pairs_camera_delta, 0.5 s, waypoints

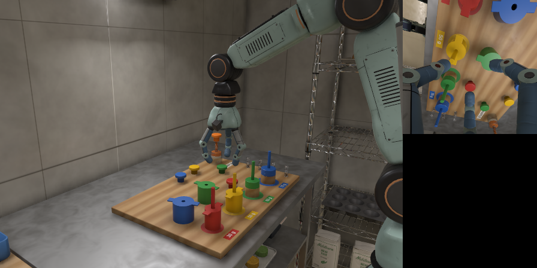R 65 66 902, 0 96 26, -68 -19 71, 67, tips 0 -41 147, 36 21 146, -36 20 147. Base. Camera 477, 0 -97 -26

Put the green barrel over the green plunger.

position x=-48 y=+48 z=+50 rotation rx=-0.1 ry=+15.8 rz=+4.4 grip=+1 thumb thumb_x=+0 thumb_y=+0 thumb_z=+0 index index_x=+0 index_y=+0 index_z=+0 middle middle_x=+0 middle_y=+0 middle_z=+0 | base forward=+0 left=+0 turn_left=+0.0
